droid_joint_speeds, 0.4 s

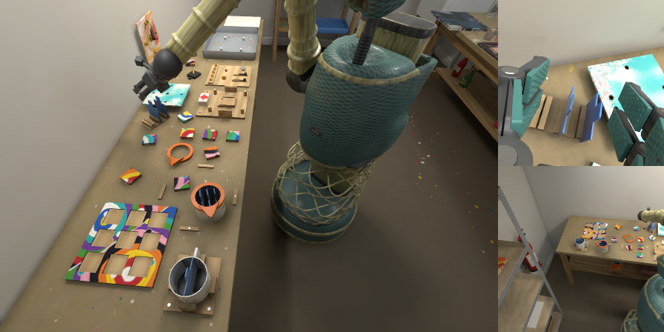R joints 161 -7 -14 113 124 41 106, 688 -470 168, 19 -73 -66, -96 -27 1, 70. Torso joints 397. Base. Camera 902 419 682, -41 -50 -76, -78 63 1

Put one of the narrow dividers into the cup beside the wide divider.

[-0.14, 0.00, -0.08, 0.01, -0.09, -0.14, 0.13, 0.79, 0.000, 0.000, 0.000, 0.000]
